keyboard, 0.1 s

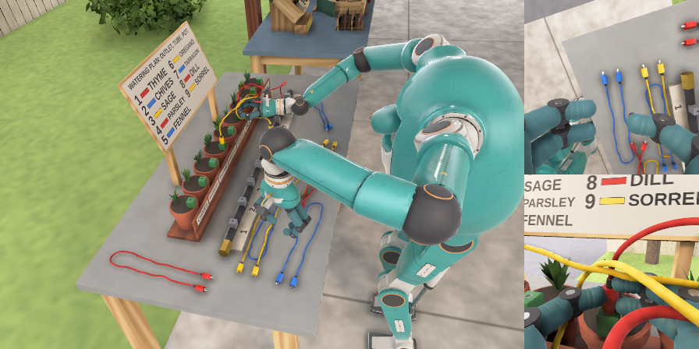R -161 797 1327, -100 0 4, 4 -6 100, 6, tips 0 -13 130, 12 8 131, -12 10 131. L -15 702 634, -3 100 0, -82 -2 57, 26, tips 0 22 129, 12 -21 130, -12 -21 130. Base. Camera 933, -5 65 76, 100 8 0

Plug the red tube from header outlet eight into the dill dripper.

R> x6 index 0 -1 0 middle 0 -1 0
